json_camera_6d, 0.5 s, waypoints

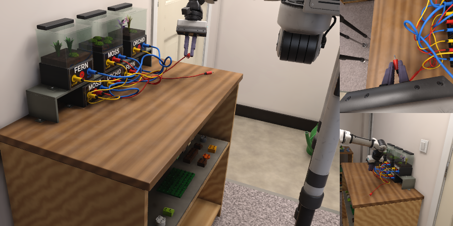R 71 -225 1368, -13 99 -6, -98 -12 16, 12. Camera 525, 5 -90 -44
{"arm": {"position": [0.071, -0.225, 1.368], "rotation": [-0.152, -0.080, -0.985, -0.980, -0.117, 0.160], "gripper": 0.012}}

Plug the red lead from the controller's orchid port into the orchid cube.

{"arm": {"position": [0.030, -0.249, 1.373], "rotation": [-0.671, -0.247, -0.699, -0.603, -0.366, 0.709], "gripper": 0.000}}
